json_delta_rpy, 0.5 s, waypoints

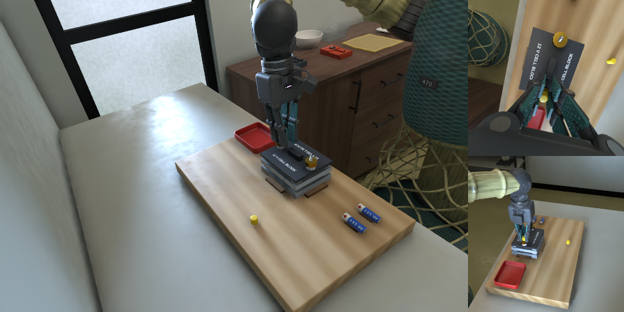R 715 83 129, -2 11 -99, 98 19 1, 14. Camera 982 590 504, -22 -77 -60, -93 35 -11

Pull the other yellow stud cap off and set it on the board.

{"arm": {"position": {"x": 29.5, "y": 5.7, "z": 30.3}, "rotation": {"roll": -6.3, "pitch": -1.2, "yaw": -0.1}, "grip": 0.00}}
